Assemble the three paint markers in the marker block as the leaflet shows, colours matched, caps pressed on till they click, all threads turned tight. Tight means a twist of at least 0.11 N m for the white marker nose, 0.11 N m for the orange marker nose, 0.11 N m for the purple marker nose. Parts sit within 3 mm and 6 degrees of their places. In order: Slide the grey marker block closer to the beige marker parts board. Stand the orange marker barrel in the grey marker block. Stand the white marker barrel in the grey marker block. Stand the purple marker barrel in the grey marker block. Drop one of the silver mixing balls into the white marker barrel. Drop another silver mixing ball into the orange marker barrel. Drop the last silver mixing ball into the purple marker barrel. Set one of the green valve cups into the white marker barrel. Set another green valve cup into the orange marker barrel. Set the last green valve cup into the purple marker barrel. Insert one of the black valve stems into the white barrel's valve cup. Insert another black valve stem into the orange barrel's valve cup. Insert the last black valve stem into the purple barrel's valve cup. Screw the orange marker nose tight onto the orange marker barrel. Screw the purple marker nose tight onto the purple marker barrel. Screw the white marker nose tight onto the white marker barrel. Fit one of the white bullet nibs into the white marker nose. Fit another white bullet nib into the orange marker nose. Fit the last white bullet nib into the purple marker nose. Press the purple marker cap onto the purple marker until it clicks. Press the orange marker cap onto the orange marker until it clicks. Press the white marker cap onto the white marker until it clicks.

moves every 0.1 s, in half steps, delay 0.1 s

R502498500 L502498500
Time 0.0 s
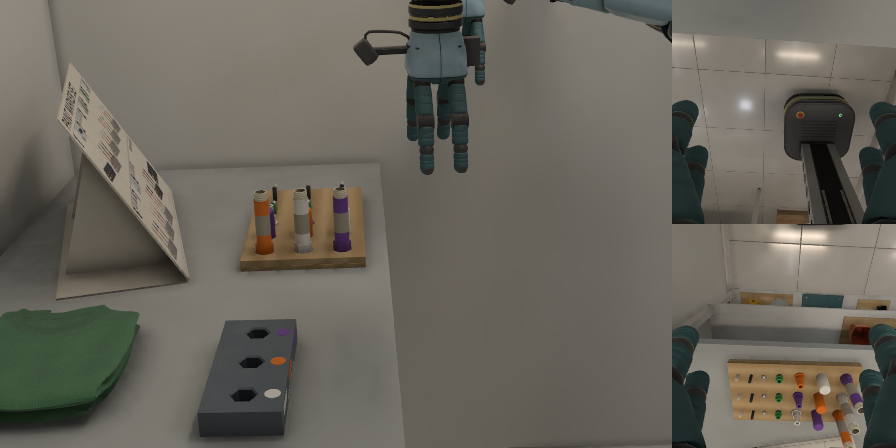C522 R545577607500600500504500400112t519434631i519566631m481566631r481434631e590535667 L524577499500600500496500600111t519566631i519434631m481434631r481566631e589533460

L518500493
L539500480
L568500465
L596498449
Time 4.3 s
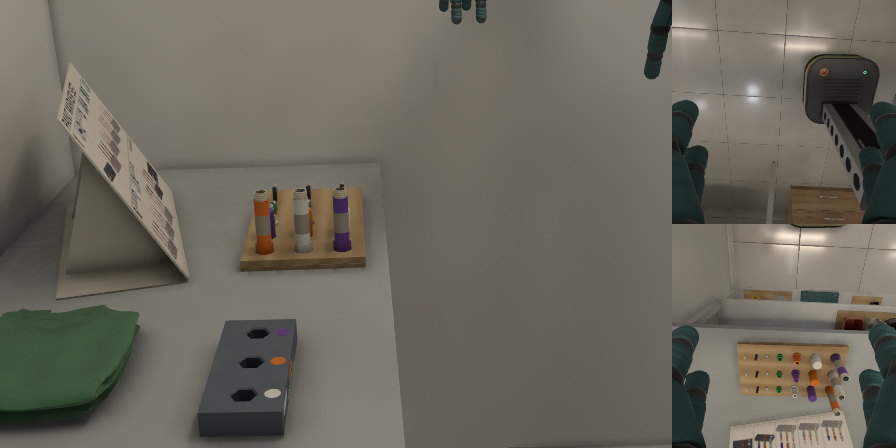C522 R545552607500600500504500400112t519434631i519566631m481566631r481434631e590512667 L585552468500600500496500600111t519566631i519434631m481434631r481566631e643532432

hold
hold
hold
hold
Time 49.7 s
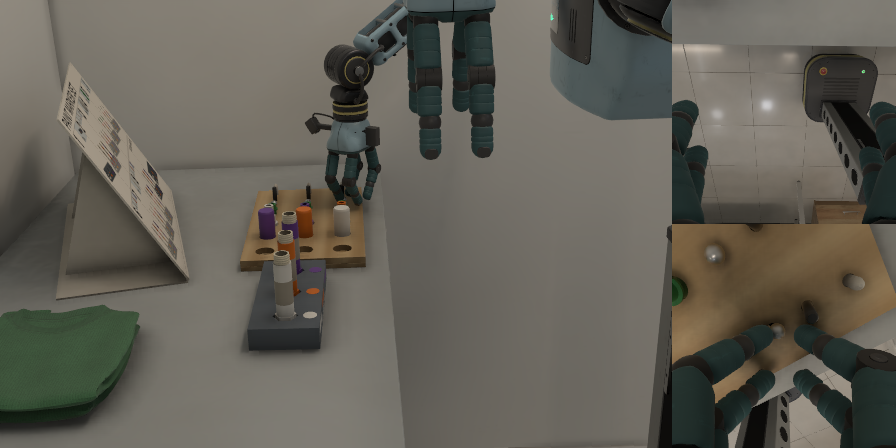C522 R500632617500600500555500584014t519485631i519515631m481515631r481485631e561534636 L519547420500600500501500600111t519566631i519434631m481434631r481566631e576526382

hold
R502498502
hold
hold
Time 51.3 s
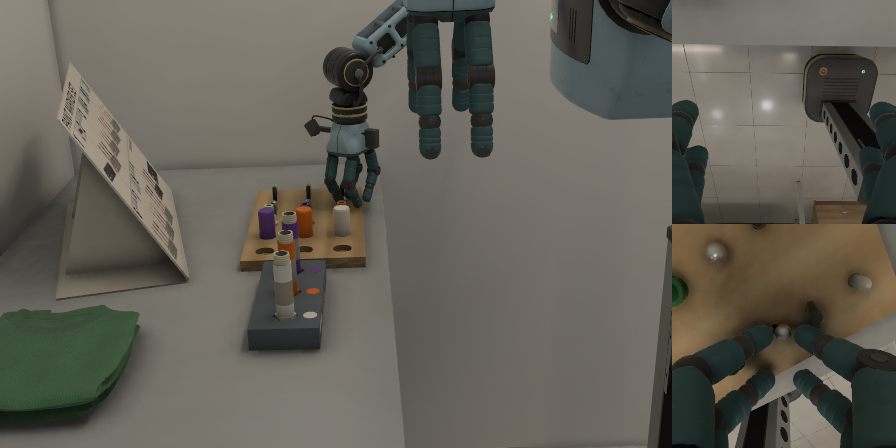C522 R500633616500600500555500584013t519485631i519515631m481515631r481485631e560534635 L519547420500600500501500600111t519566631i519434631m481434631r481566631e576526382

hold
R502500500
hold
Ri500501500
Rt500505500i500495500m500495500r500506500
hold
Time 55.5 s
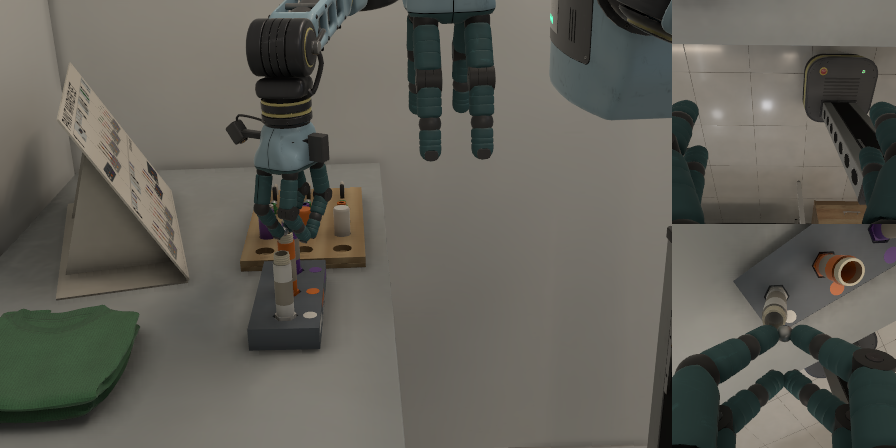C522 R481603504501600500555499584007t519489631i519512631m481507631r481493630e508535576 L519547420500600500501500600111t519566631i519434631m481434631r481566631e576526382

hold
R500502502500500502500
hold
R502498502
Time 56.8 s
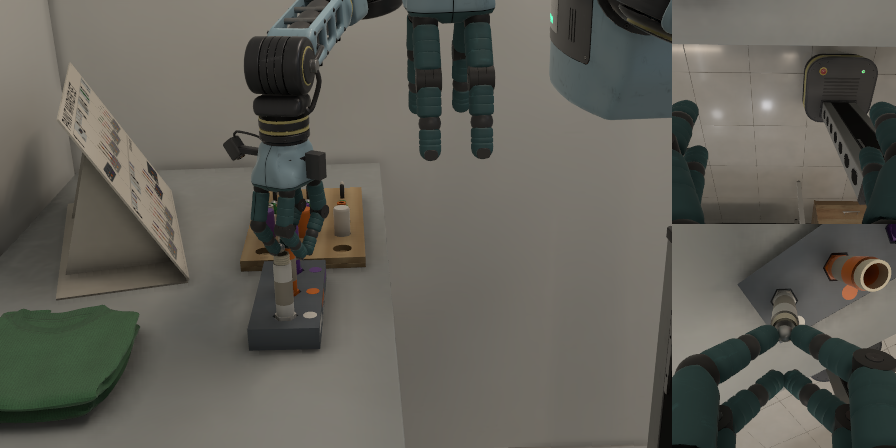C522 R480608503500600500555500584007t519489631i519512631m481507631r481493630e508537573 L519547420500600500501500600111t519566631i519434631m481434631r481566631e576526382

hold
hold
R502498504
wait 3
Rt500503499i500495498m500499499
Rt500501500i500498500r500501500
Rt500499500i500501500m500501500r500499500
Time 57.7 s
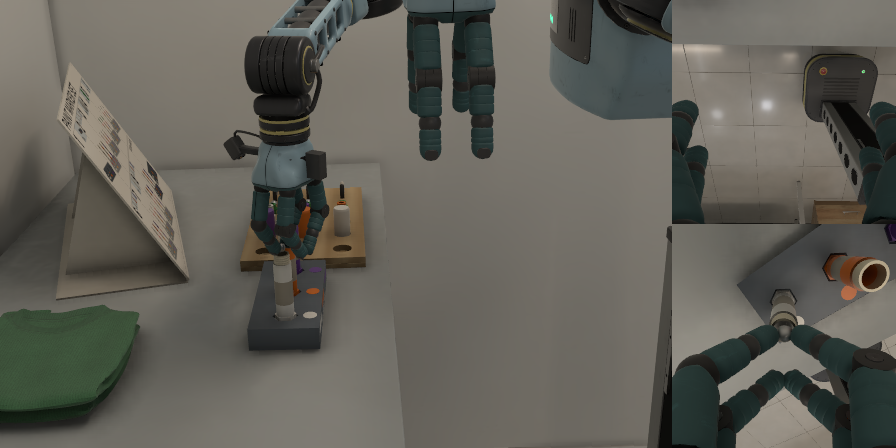C522 R480607503500600500555500584007t519489631i519512631m481507630r481493630e508537574 L519547420500600500501500600111t519566631i519434631m481434631r481566631e576526382

Rt500497500i500503500m500503500r500496500
Rt500496500i500504500m500504500r500496500
Rt500497500i500502500m500506500r500495500
Rt500499500r500496501
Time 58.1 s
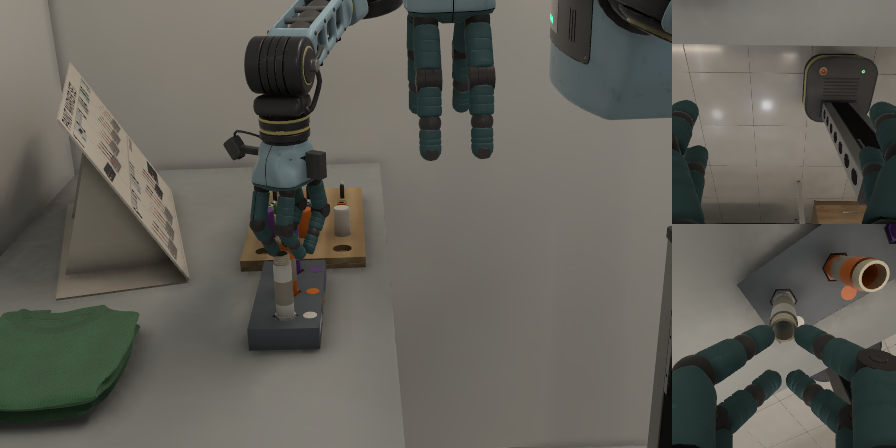C522 R480607503500600500555500584014t519486631i519516632m481510630r481490631e508537574 L519547420500600500501500600111t519566631i519434631m481434631r481566631e576526382

Ri500499499r500497500
R502496502m500502500r500498500
R502484502
R502470504m500501501r500499500
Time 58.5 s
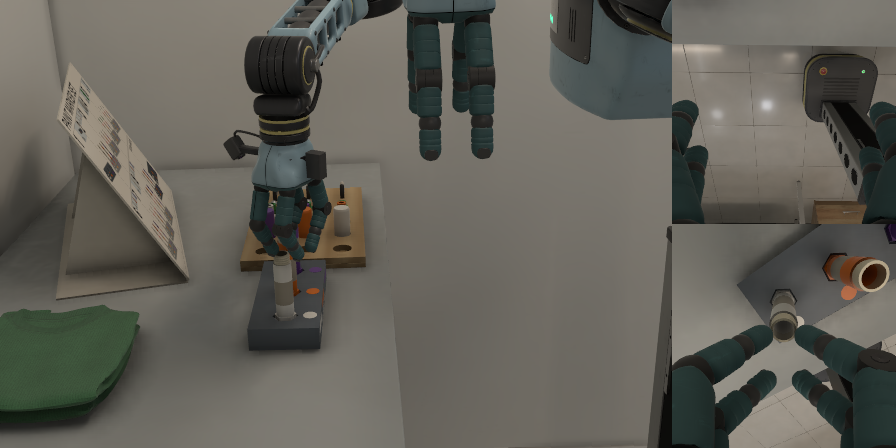C522 R480607503500600500555500584014t519485631i519515631m481514631r481486631e508537574 L519547420500600500501500600111t519566631i519434631m481434631r481566631e576526382

R504462516500496500500
R503462532500494500500
R504472562500488500500
R507482588500482500500
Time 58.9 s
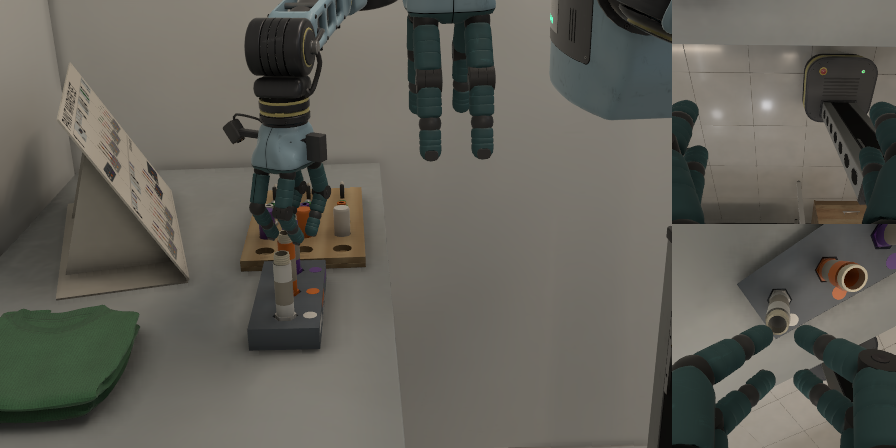C522 R481602506500600500553500585014t519485631i519515631m481515631r481486631e508535576 L519547420500600500501500600111t519566631i519434631m481434631r481566631e576526382

R507492614500474500500
R509500630500468498500
R508506640500462498500
R508510644502458498500
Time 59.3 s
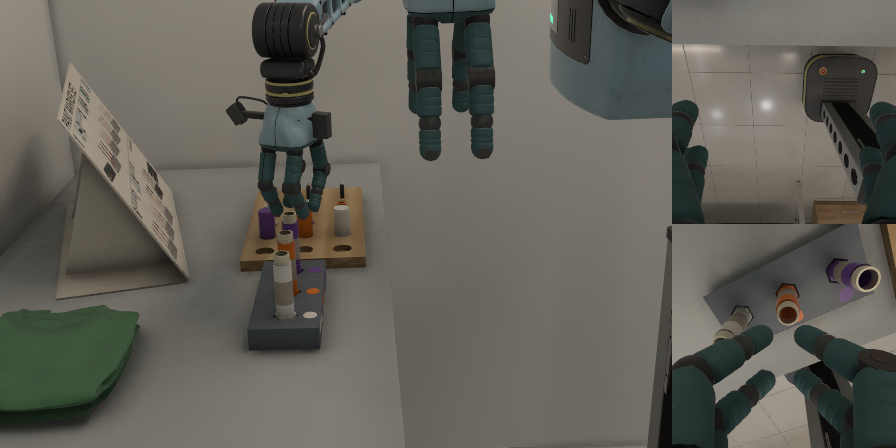C522 R481601523499600499541501591014t519485631i519515631m481515631r481486631e511533590 L519547420500600500501500600111t519566631i519434631m481434631r481566631e576526382

R508514644502456500500
R508518642502454500500
R508520640502452500500
R508520638502452498500
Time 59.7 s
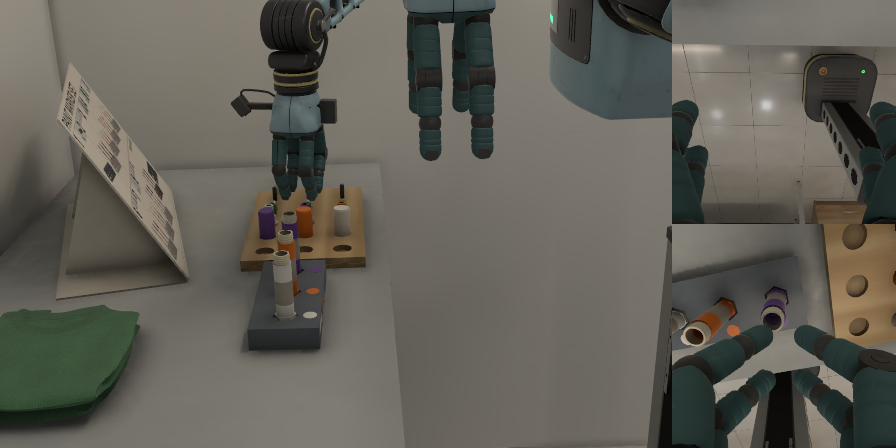C522 R482603545499600500518501598014t519485631i519515631m481515631r481486631e520533608 L519547420500600500501500600111t519566631i519434631m481434631r481566631e576526382

R507520636502452498500e570490573
R505520632500452500500
R505522632500452500500
R505524632500452500500
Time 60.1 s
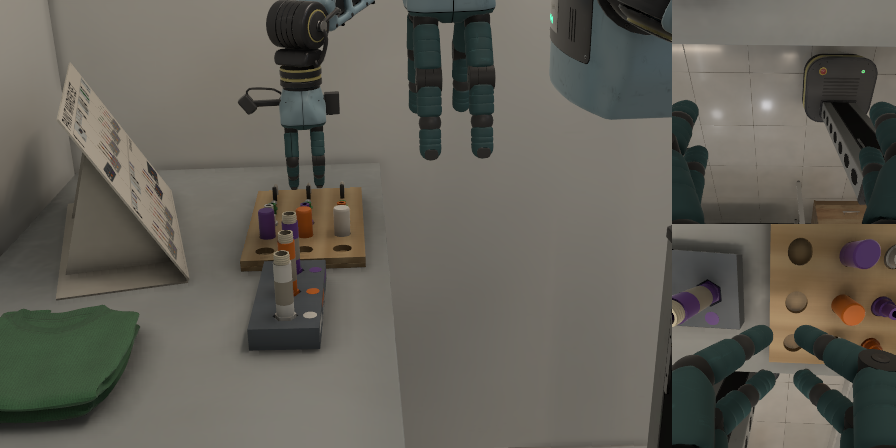C522 R483606566500600500491500600014t519485631i519515631m481515631r481486631e531532621 L519547420500600500501500600111t519566631i519434631m481434631r481566631e576526382

R505526634502452500500
R503528636502452500500
R504530638502454500500
R502532639502456500500
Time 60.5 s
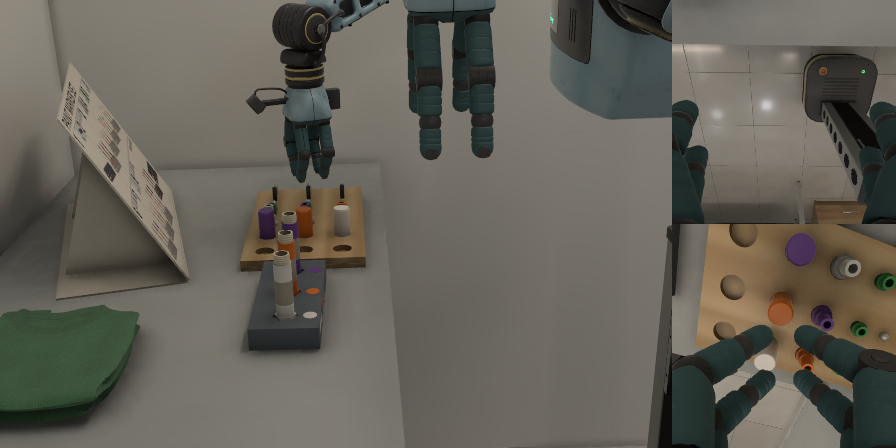C522 R483610587500600500466500594014t519485631i519515631m481515631r481486631e542532628 L519547420500600500501500600111t519566631i519434631m481434631r481566631e576526382

R501536637500458500500
R503538632500462500500
R504540620500468502500
R504540602502476502500
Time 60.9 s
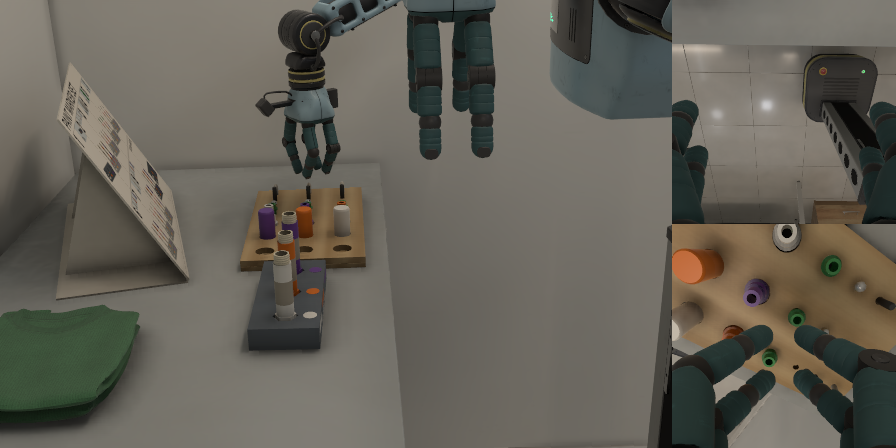C522 R483616609501600499446501584014t519485631i519515631m481515631r481486631e549532632 L519547420500600500501500600111t519566631i519434631m481434631r481566631e576526382

R503536574502482502500
R503530546502488502500
R500520524
hold
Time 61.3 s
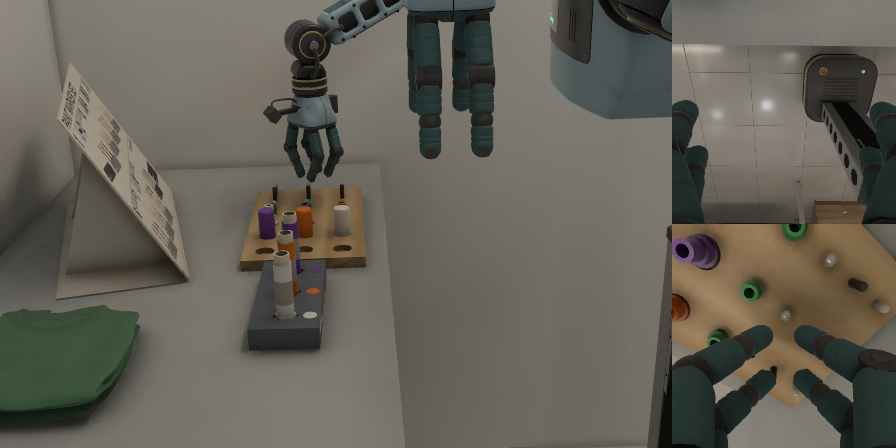C522 R483622621500600499438500578014t519485631i519515631m481515631r481486631e551534633 L519547420500600500501500600111t519566631i519434631m481434631r481566631e576526382

hold
hold
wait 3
R502498496
hold
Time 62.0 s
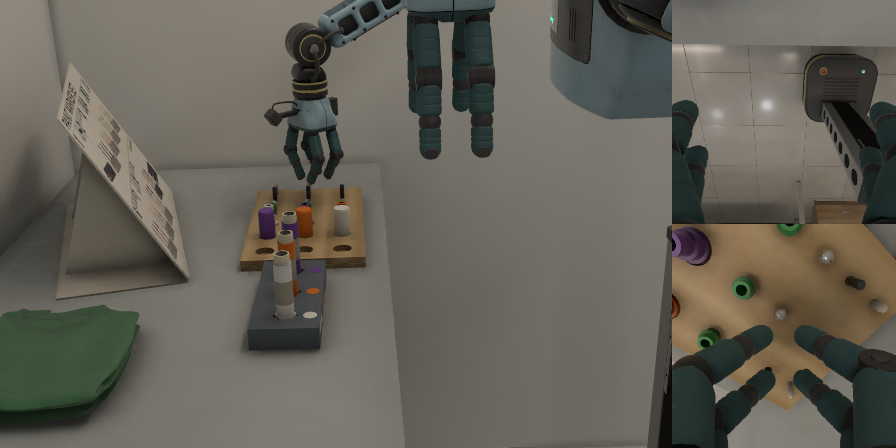C522 R483623621500600500437500578014t519485631i519515631m481515631r481486631e551534633 L519547420500600500501500600111t519566631i519434631m481434631r481566631e576526382

hold
hold
hold
R504520498500500498500
R506540495e483506492
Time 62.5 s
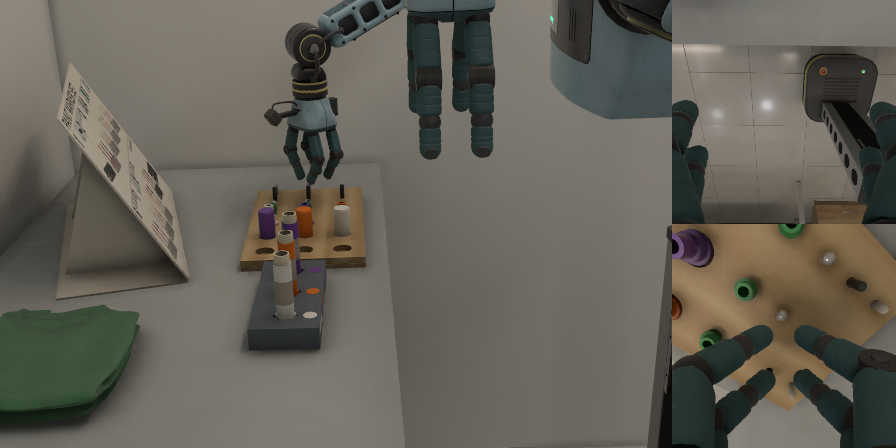C522 R483623621500600500437500578014t519485631i519515631m481515631r481486631e551534633 L519547420500600500501500600111t519566631i519434631m481434631r481566631e576526382

R506554495
R504552498
R502540498
R502526498
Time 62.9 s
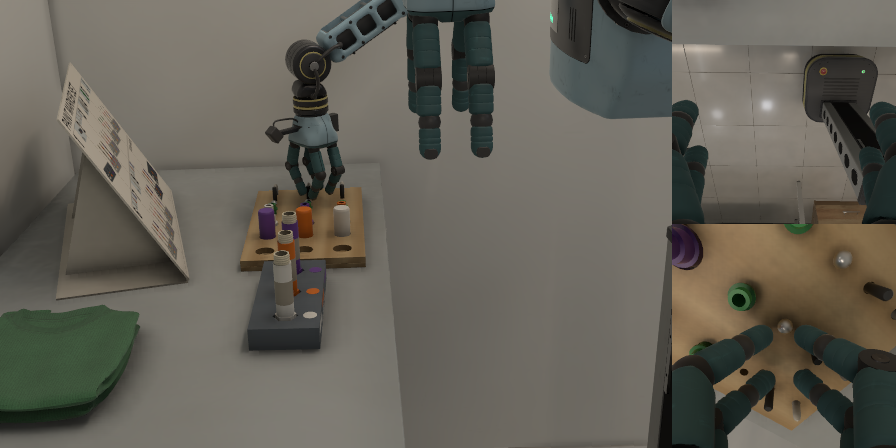C522 R483631620501600500437501578014t519485631i519515631m481515631r481486631e548536631 L519547420500600500501500600111t519566631i519434631m481434631r481566631e576526382

R506512497
R508504495
R507498493
R507494493
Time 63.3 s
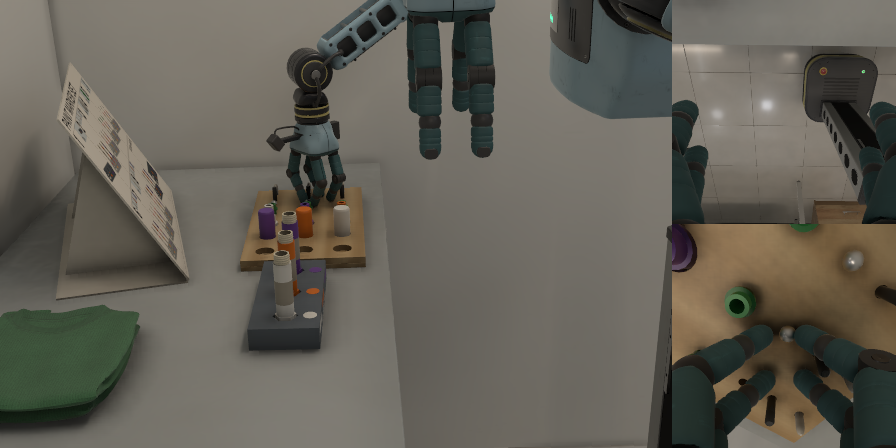C522 R484633620501600500437500578014t519485631i519515631m481515631r481486631e547537631 L519547420500600500501500600111t519566631i519434631m481434631r481566631e576526382

R507492493i500499500
R509492493
R507494493
R507496493
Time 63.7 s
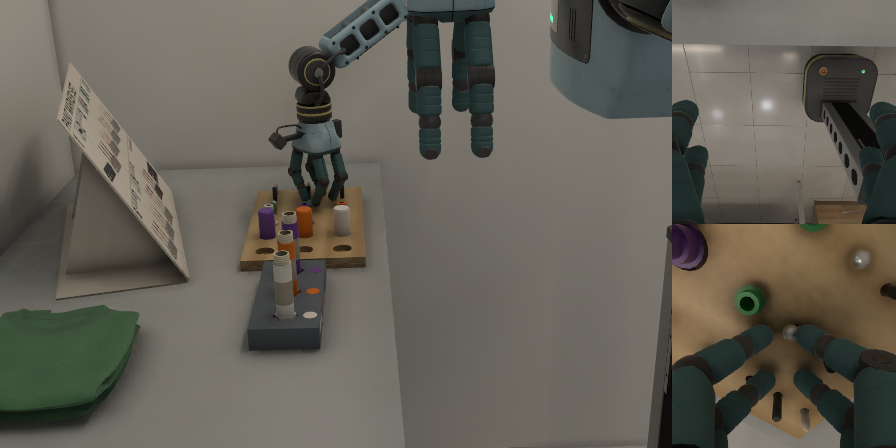C522 R485632619500600500437500578014t519485631i519516631m481515631r481486631e548536631 L519547420500600500501500600111t519566631i519434631m481434631r481566631e576526382

hold
R504498496i500499500
hold
hold
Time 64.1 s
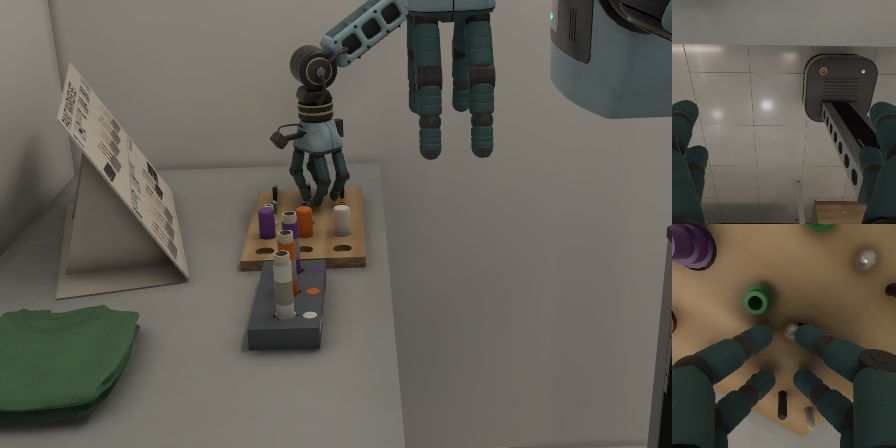C522 R485632618500600500437500578014t519485631i519515631m481515631r481486631e549536631 L519547420500600500501500600111t519566631i519434631m481434631r481566631e576526382

Ri500499501
hold
hold
R500498502
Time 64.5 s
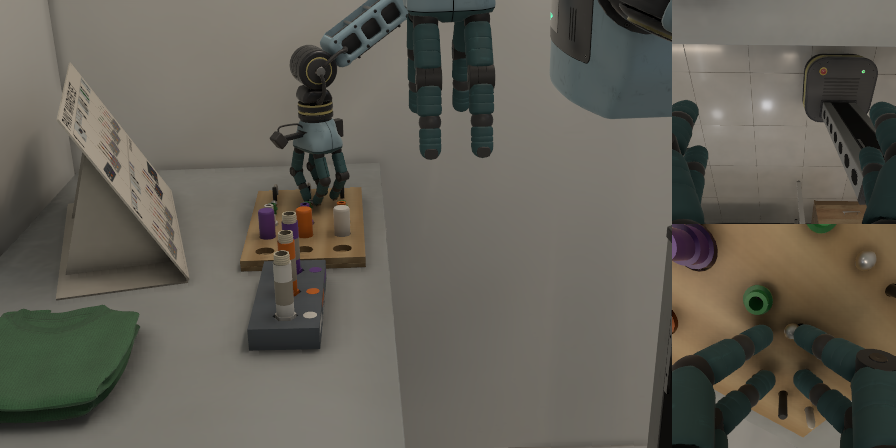C522 R485632618500600500437500578013t519485631i519514632m481515631r481486631e549536631 L519547420500600500501500600111t519566631i519434631m481434631r481566631e576526382

R498496504
R497498508
R497504508i500500499
R499508506
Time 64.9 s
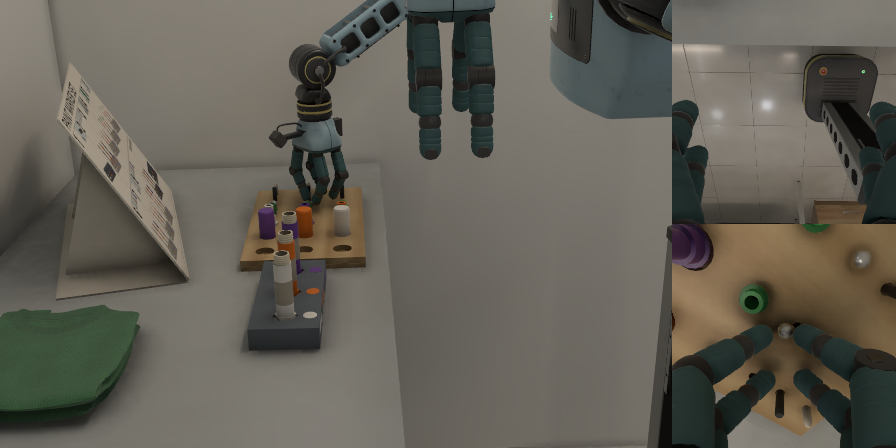C522 R485631619501600500437500578013t519485631i519514632m481515631r481486631e549536631 L519547420500600500501500600111t519566631i519434631m481434631r481566631e576526382

R500510502
R500510500i500501500
R502508500
hold
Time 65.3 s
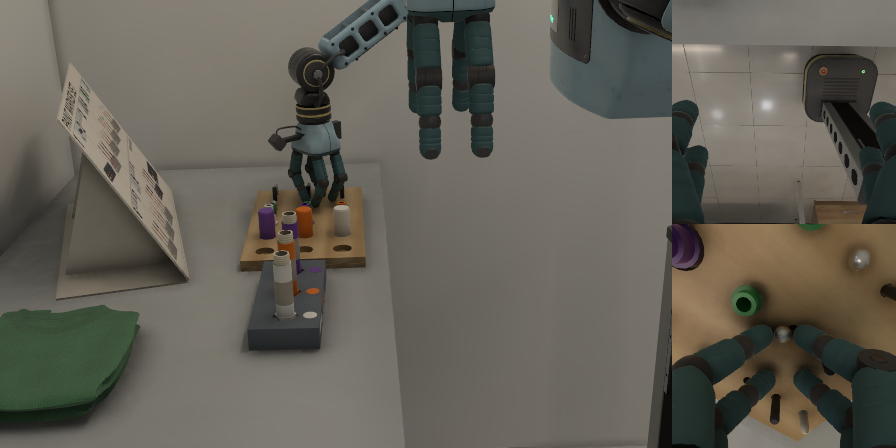C522 R484633619501600500437500578013t519485631i519514631m481515631r481486631e548537631 L519547420500600500501500600111t519566631i519434631m481434631r481566631e576526382

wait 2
R504500502
R504498502m500500499
R504500502
R504502502t500500499
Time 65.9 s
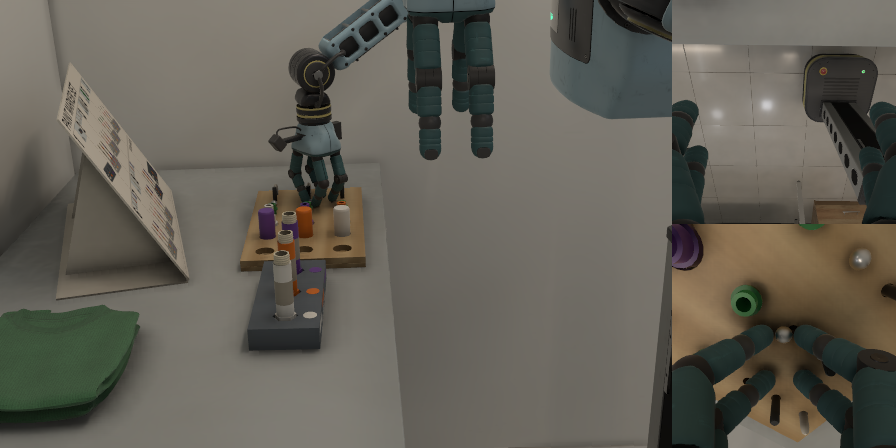C522 R485633619501600500437500578013t519485631i519515631m481515631r481486631e548537631 L519547420500600500501500600111t519566631i519434631m481434631r481566631e576526382

hold
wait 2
Rt500503500i500496500m500496500r500504500
hold
Rt500503501i500496500m500497501r500504500
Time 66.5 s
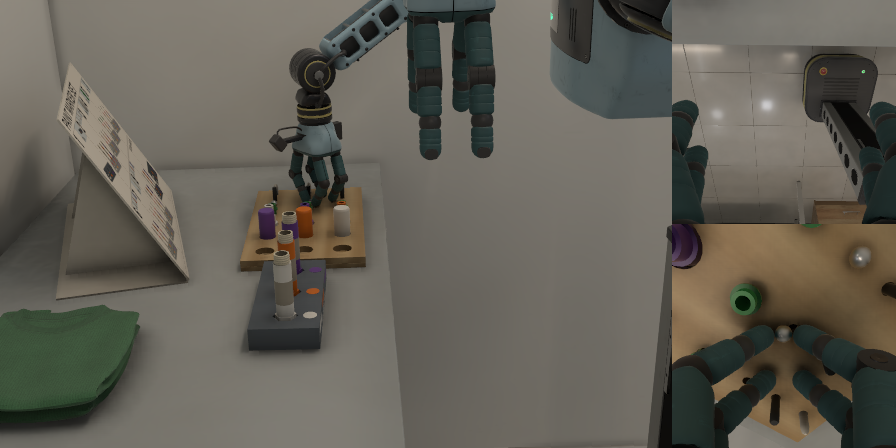C522 R485633620500600500437500578011t519487630i519514631m481513630r481487631e548537631 L519547420500600500501500600111t519566631i519434631m481434631r481566631e576526382

Rt500499501i500501500m500496501r500505500
Rm500496500
Rm500495500r500505500
Rm500495500r500504500
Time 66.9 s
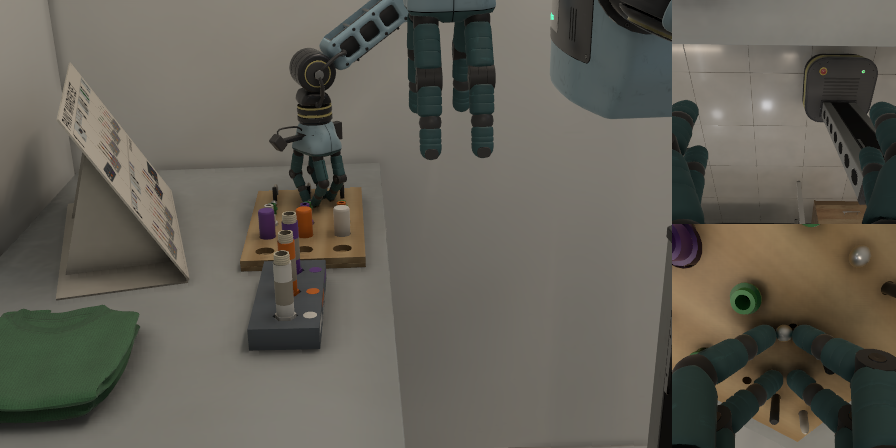C522 R485633620500600500437500578010t519487631i519514631m481509631r481492631e548537631 L519547420500600500501500600111t519566631i519434631m481434631r481566631e576526382

Rt500503499i500496499m500497499r500503499
R502500500t500504499i500495499m500497498r500503498
R502486500
R502468498
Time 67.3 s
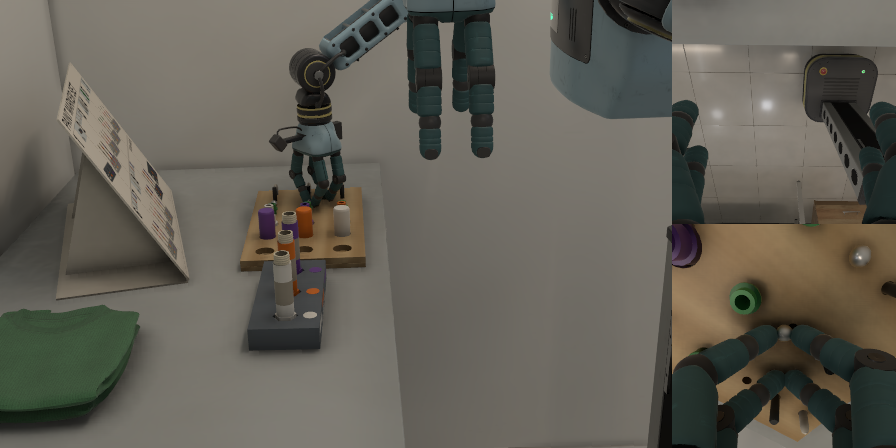C522 R485633620501600500437500578008t519489631i519513631m481507631r481494631e548537631 L519547420500600500501500600111t519566631i519434631m481434631r481566631e576526382

R501452492m500497499
R500444482i500495498
R500444458
R499444434
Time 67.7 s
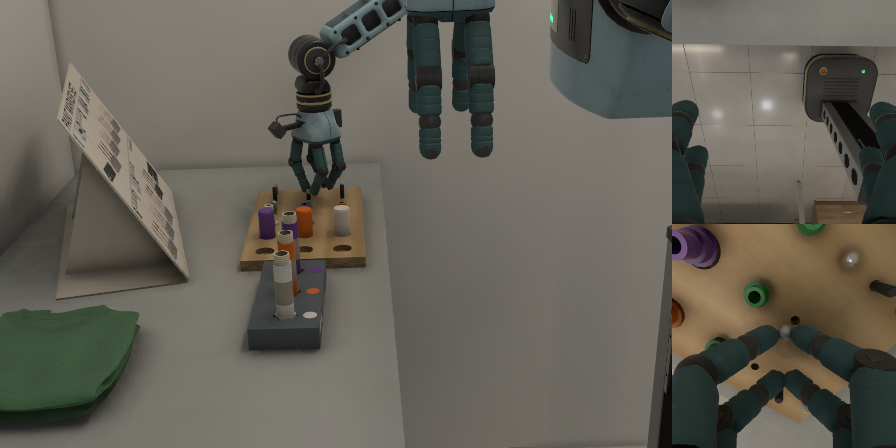C522 R485626618500600500437500578008t519489631i519513631m481507631r481494630e550535632 L519547420500600500501500600111t519566631i519434631m481434631r481566631e576526382

R497446406
R497448388
R496450376e464490485
R497452370e449490477
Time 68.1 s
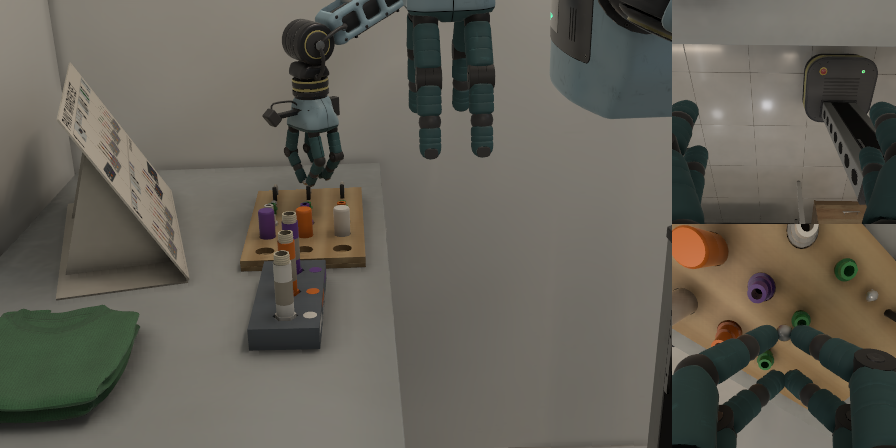C522 R484618604500600500437500578008t519489631i519512631m481507631r481494630e549533632 L519547420500600500501500600111t519566631i519434631m481434631r481566631e576526382

R497456368
R497460368
R497462366
R497464366
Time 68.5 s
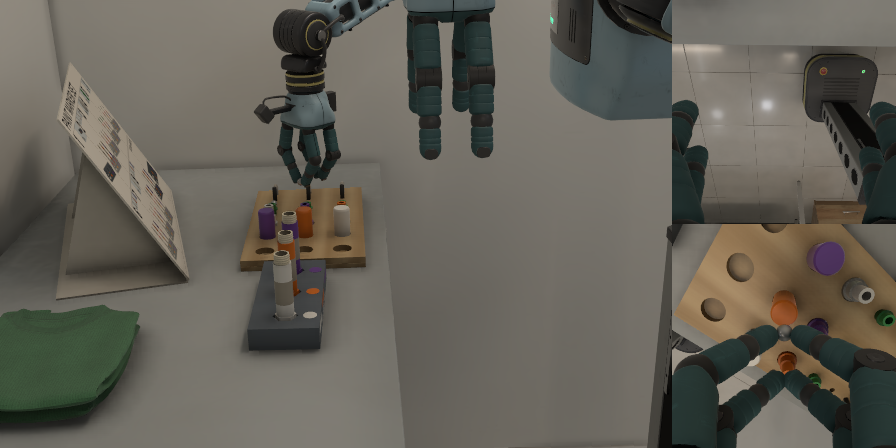C522 R483611583500600501437500578008t519489631i519512631m481507631r481494630e541532628 L519547420500600500501500600111t519566631i519434631m481434631r481566631e576526382

R497466366
R497466366
R497470364e427494431
R497472364e426496419
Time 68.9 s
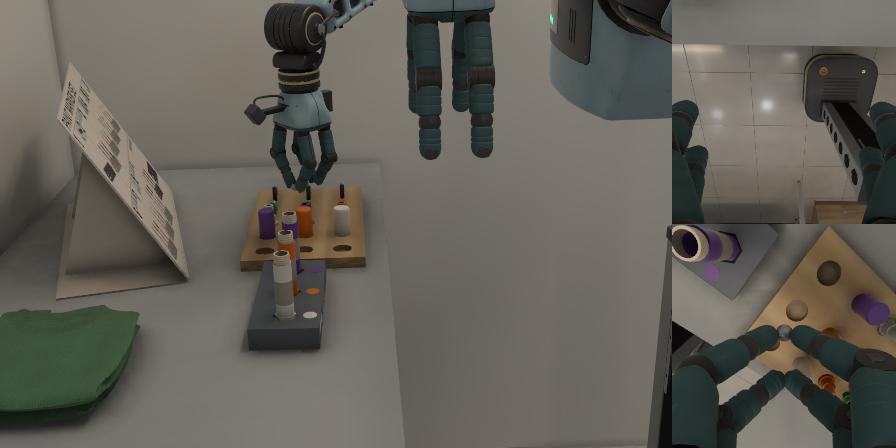C522 R482606562501600501437500578008t519489631i519512631m481507631r481494630e530532620 L519547420500600500501500600111t519566631i519434631m481434631r481566631e576526382

R497476364e429496413
R497482368e435498408
R498490378
R500498394
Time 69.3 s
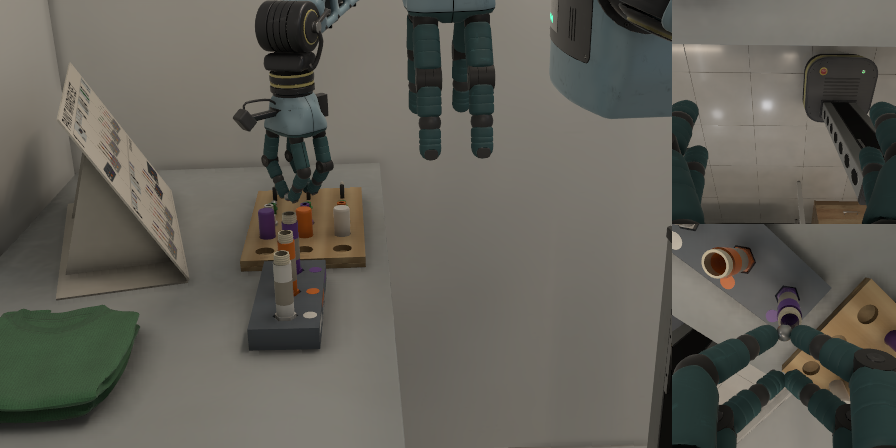C522 R481603540501600501437500578008t519489631i519512631m481507631r481494630e519531607 L519547420500600500501500600111t519566631i519434631m481434631r481566631e576526382

R500506420
R501514448
R501512474
R503508490
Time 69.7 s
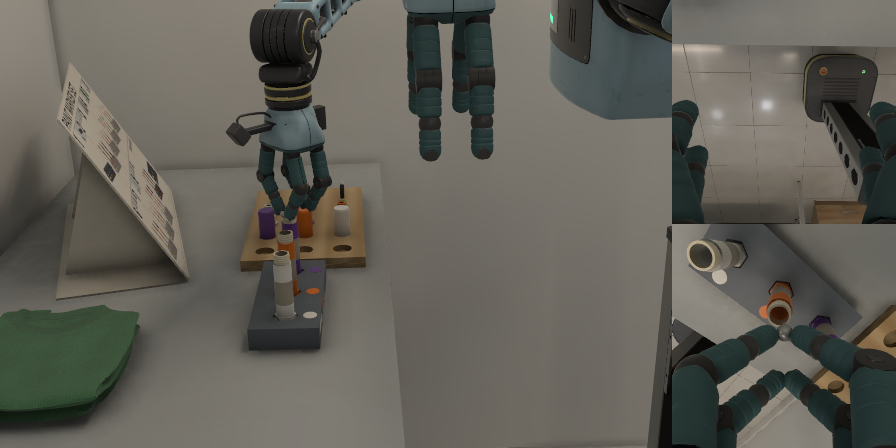C522 R481604527501600501437500578008t519489631i519512631m481507631r481494630e513532595 L519547420500600500501500600111t519566631i519434631m481434631r481566631e576526382

hold
hold
hold
hold
hold
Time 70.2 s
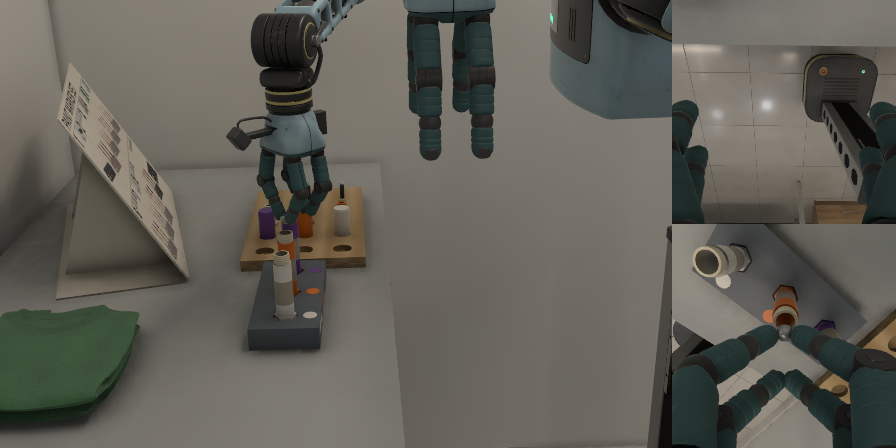C522 R481604526501600500437500578008t519489631i519512631m481507631r481494630e512533594 L519547420500600500501500600111t519566631i519434631m481434631r481566631e576526382

R500498504
R501500506
hold
R502500504
hold
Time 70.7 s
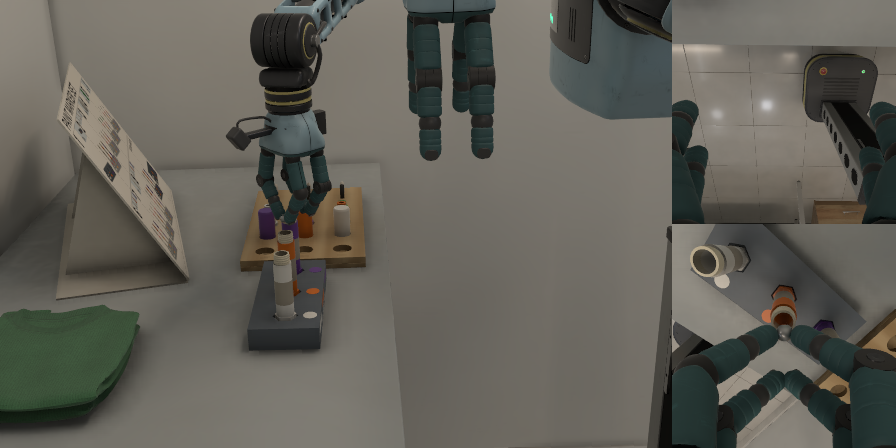C522 R481605526501600500437500578008t519489631i519512631m481507631r481494630e512533594 L519547420500600500501500600111t519566631i519434631m481434631r481566631e576526382

hold
R502506502
R502514500
R502518500
R502516500
R502510502
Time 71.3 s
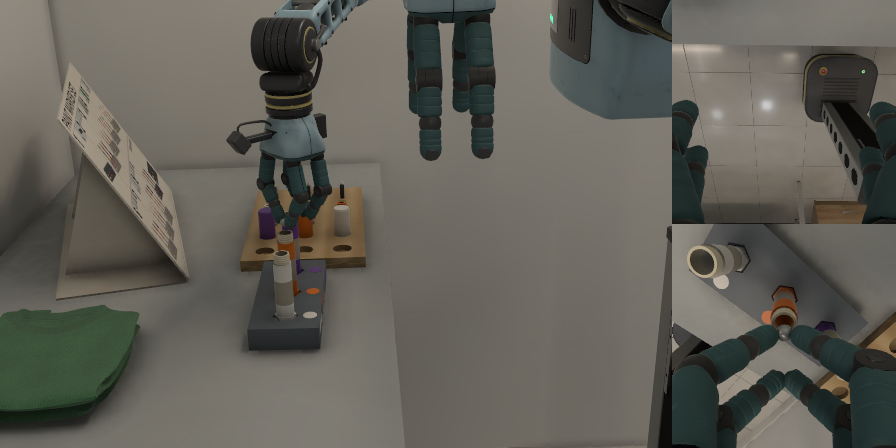C522 R481606526501600500437500578008t519489631i519512631m481507631r481494630e512534594 L519547420500600500501500600111t519566631i519434631m481434631r481566631e576526382

hold
hold
hold
Rt500502499i500497499m500498499r500502499
Rt500501500i500499500m500499500r500501500
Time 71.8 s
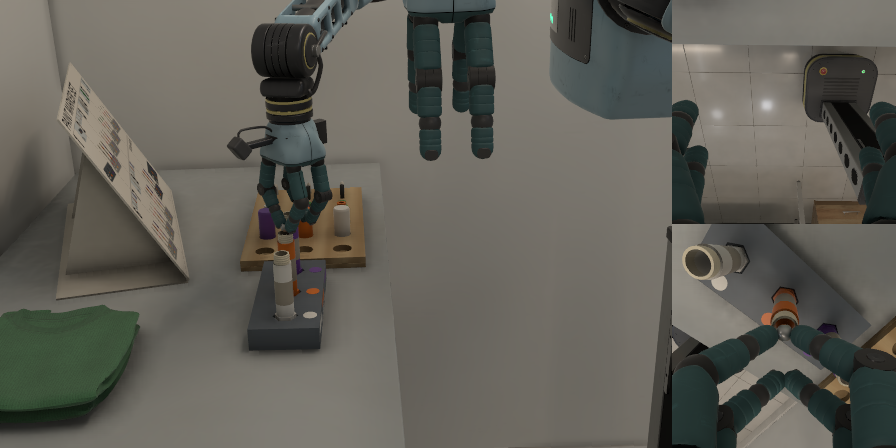C522 R481608526501600500437500578008t519489631i519512631m481507631r481494630e512534594 L519547420500600500501500600111t519566631i519434631m481434631r481566631e576526382

Rt500499500i500501500m500501500r500499500
Rt500497500i500503500m500503500r500497500
Rt500496500i500503500m500504500r500496500
Rt500498500i500501500m500506500r500494500
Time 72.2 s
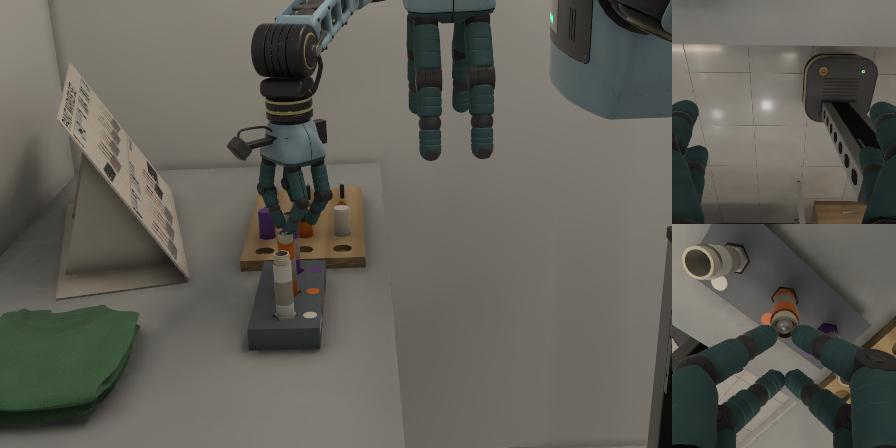C522 R481608526501600500437500578010t519487631i519513631m481508631r481492631e512534594 L519547420500600500501500600111t519566631i519434631m481434631r481566631e576526382

Rr500495500
Rr500496500
R502496502m500502500
R502484502
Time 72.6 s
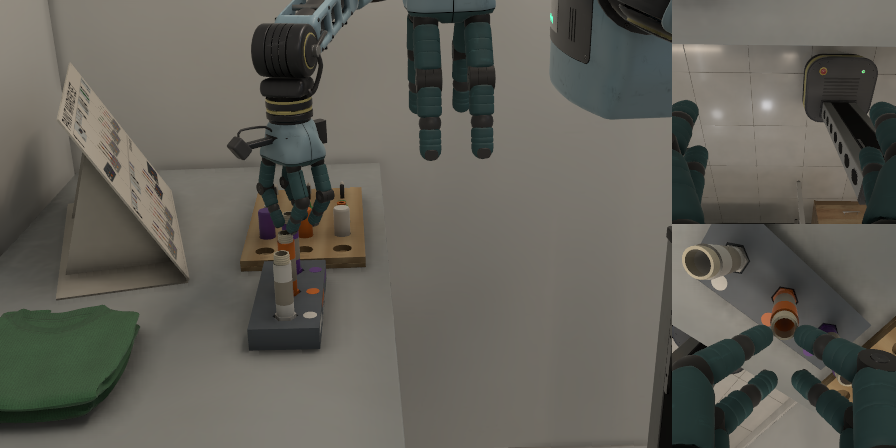C522 R481607526501600500437500578013t519485631i519515631m481514631r481487631e512534594 L519547420500600500501500600111t519566631i519434631m481434631r481566631e576526382

R502468504
R502460516
R499462532
R496472559
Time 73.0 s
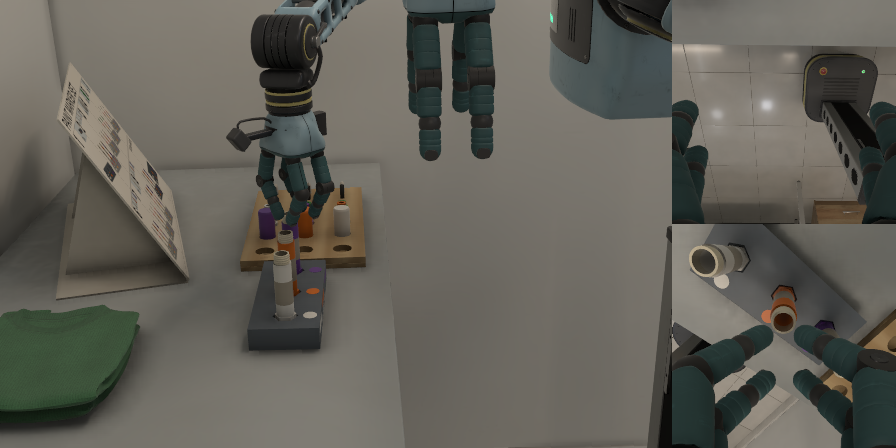C522 R481604527500600500437500578013t519485631i519515631m481515631r481486631e512533595 L519547420500600500501500600111t519566631i519434631m481434631r481566631e576526382

R491484587
R487496612
R484504626
R485512634
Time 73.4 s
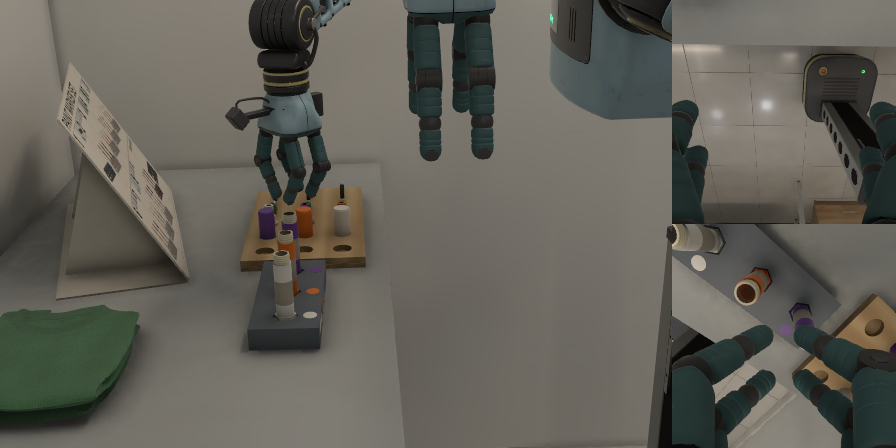C522 R479601538500600500437500578013t519485631i519515631m481515631r481486631e517531603 L519547420500600500501500600111t519566631i519434631m481434631r481566631e576526382

R486516638
R486520638
R484522638
R483526636
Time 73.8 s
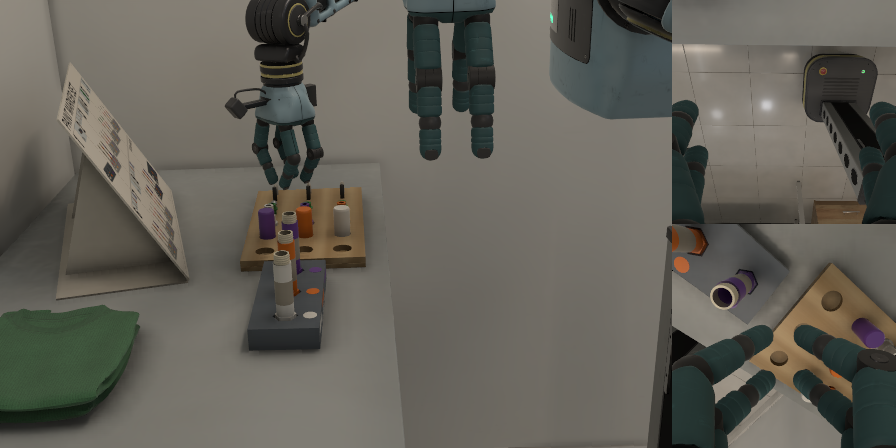C522 R476603559501600500437501578013t519485631i519515631m481515631r481486631e526531616 L519547420500600500501500600111t519566631i519434631m481434631r481566631e576526382

R483528636
R485530636
R485532636e537500528
R485534636
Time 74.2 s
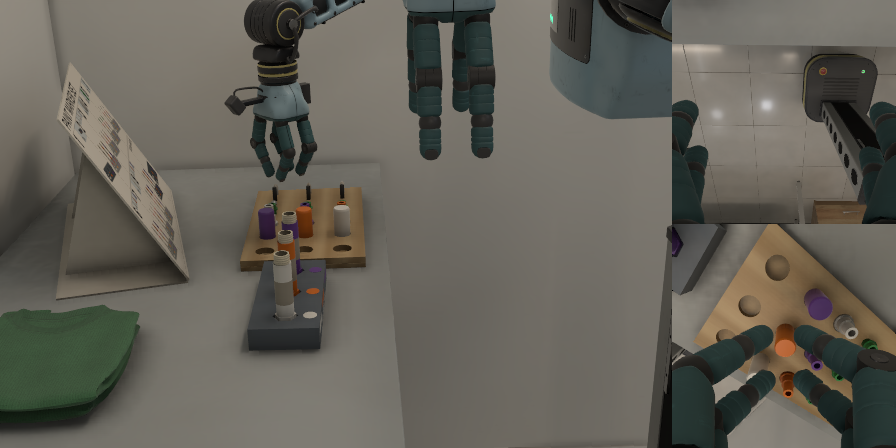C522 R474607580501600499437501578013t519485631i519515631m481515631r481486631e534532623 L519547420500600500501500600111t519566631i519434631m481434631r481566631e576526382

R483536634
R485538632
R485542628
R487544616
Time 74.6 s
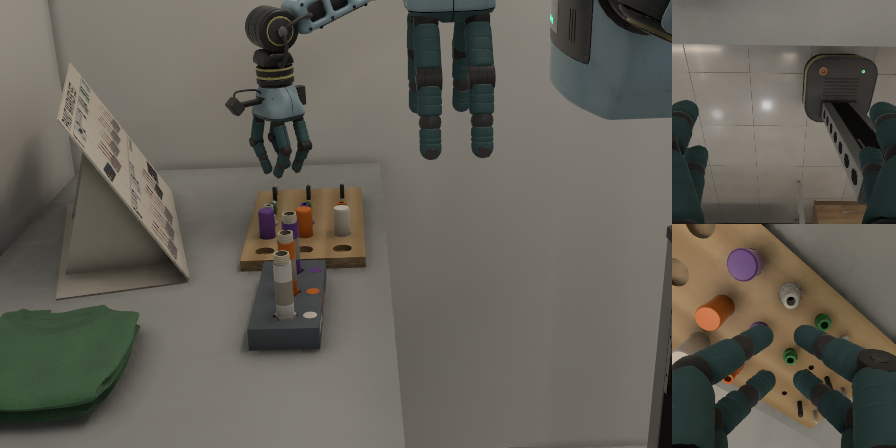C522 R471613602501600499437501578013t519485631i519515631m481515631r481486631e539533626 L519547420500600500501500600111t519566631i519434631m481434631r481566631e576526382

R490544599
R493542571
R497534547
R498522522
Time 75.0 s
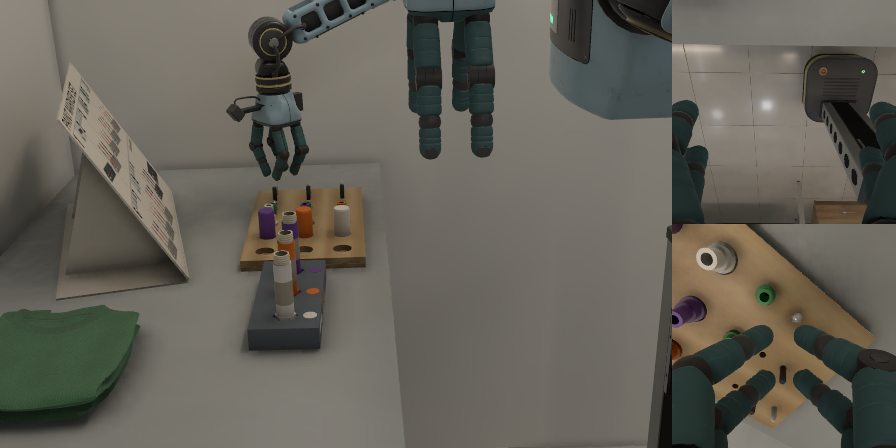C522 R469620618501600499437501578013t519485631i519515631m481515631r481486631e539536626 L519547420500600500501500600111t519566631i519434631m481434631r481566631e576526382

hold
R502504502
hold
R502500500500500502500
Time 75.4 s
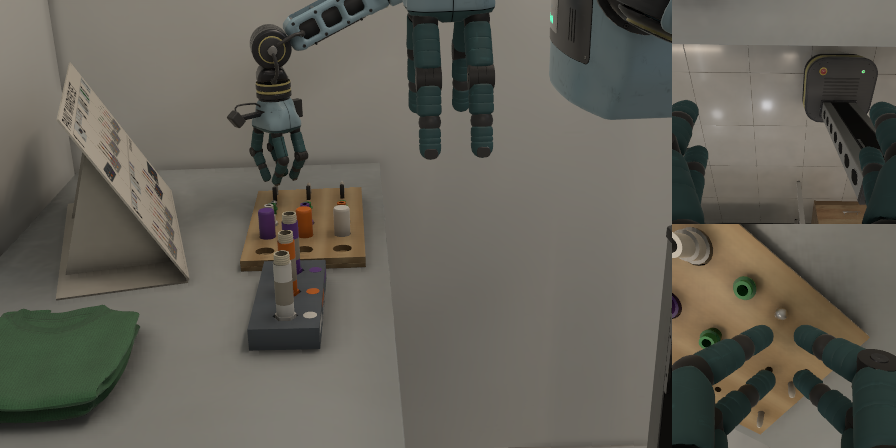C522 R468623621501600500437501578013t519485631i519515631m481515631r481486631e538537625 L519547420500600500501500600111t519566631i519434631m481434631r481566631e576526382

hold
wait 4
R502498498
R502498496
hold
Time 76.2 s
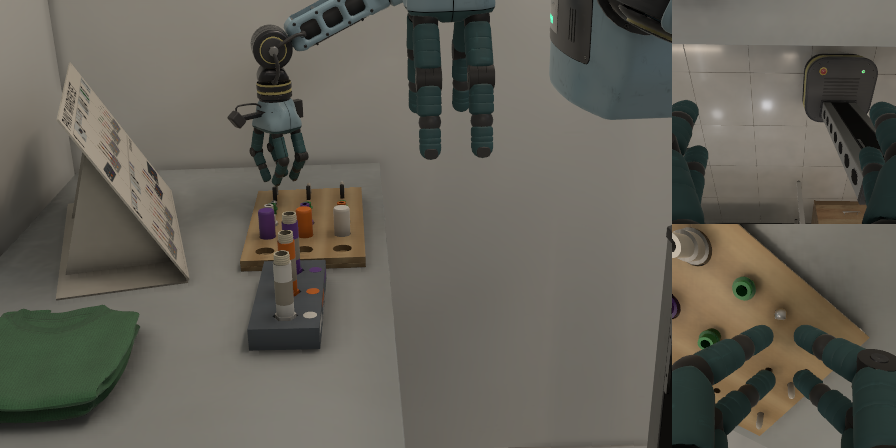C522 R468623621500600500437500578013t519485631i519515631m481515631r481486631e538537626 L519547420500600500501500600111t519566631i519434631m481434631r481566631e576526382

hold
hold
hold
R504518498
R506538495
